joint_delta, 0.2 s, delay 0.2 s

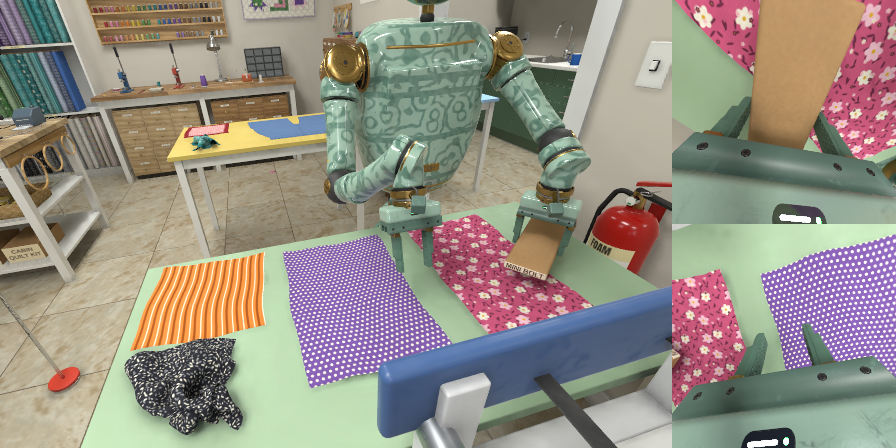R joints 29 10 -12 107 138 138 143, 513 -227 921, 34 -1 -94, -1 -100 0, 50. L joints 47 18 -49 90 91 -133 43, 477 116 869, 1 0 -100, -81 -59 -1, 84. Torso joints 360. Base. Camera 995 -493 1338, -84 19 -51, 25 97 -5

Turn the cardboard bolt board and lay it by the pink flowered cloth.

L539408481381441549310497 B500500500
